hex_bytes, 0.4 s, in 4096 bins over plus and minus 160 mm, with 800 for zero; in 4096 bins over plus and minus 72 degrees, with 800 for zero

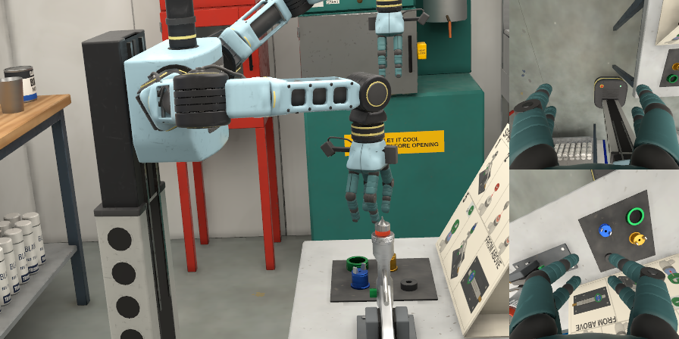R 175 518 1481, -1 100 -2, 46 2 89, 40, tips 18 -28 131, 19 28 131, -19 28 131, -19 -28 131. L 299 350 2010, 0 100 0, -17 0 -98, 112, tips 19 66 131, 19 -66 131, -19 -66 131, -19 66 131. Base. Camera 693, -2 28 96, 100 7 0

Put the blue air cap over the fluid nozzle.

87B909B948027FD6D5A42800800800800800800800800800800800800800800800800800800000800800800800800800800800800800800800800800800
